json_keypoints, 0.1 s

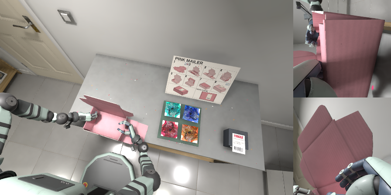R 431 -100 885, -2 100 0, 95 2 33, 22, tips 15 24 104, 18 59 106, 3 58 105, -9 59 102. L 473 120 844, 64 -4 -77, 5 100 -1, 30, tips 13 -19 104, 17 -61 106, 3 -60 106, -11 -60 102. Base. Camera 290 -317 1819, 38 10 -92, 25 -97 0
{"right": {"points": [433.2, -219.9, 884.5, 410.8, -100.3, 877.6, 450.7, -99.5, 891.4], "thumb": [15.2, 23.7, 104.3], "index": [17.7, 58.8, 105.5], "middle": [3.5, 58.3, 105.2], "ring": [-9.0, 58.8, 101.9]}, "left": {"points": [396.6, 124.7, 936.0, 474.3, 144.9, 843.3, 471.8, 95.3, 843.7], "thumb": [12.6, -18.6, 104.3], "index": [17.0, -61.4, 105.6], "middle": [3.4, -60.1, 105.6], "ring": [-10.6, -60.3, 101.7]}, "base": [0.0, 0.0, 0.000]}

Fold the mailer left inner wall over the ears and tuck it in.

{"right": {"points": [433.0, -219.5, 883.7, 405.9, -100.0, 875.3, 455.1, -99.0, 892.2], "thumb": [11.4, 13.7, 105.2], "index": [17.7, 59.1, 105.6], "middle": [3.5, 58.5, 105.3], "ring": [-10.8, 58.2, 102.7]}, "left": {"points": [397.0, 124.9, 935.5, 474.6, 144.4, 842.8, 472.2, 96.2, 843.2], "thumb": [12.0, -18.0, 104.4], "index": [18.0, -59.4, 104.6], "middle": [3.4, -60.1, 105.7]}, "base": [-0.1, 0.0, 0.000]}
